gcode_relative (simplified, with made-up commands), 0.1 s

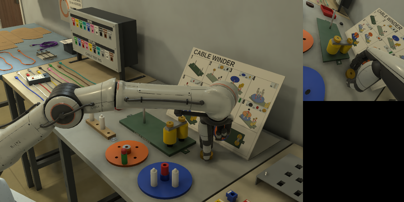R 557 -513 31, 0 0 -100, 92 40 0, 46, tips 22 33 176, 34 101 178, 9 100 178, -14 57 94, -31 56 85. Base. Camera -357 -873 700, 76 48 -45, 52 -85 -2

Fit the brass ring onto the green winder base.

G91 G1 X0.7 Y0.2 Z-1.6 A0.0 B0.0 C0.0 S46.6
